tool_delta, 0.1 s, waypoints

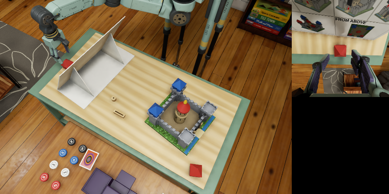R -429 866 719, 0 100 0, -49 0 -87, 63. Base. Camera 985, 0 88 48, 100 0 0

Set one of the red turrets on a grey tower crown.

R496499513500500501500 B500500500
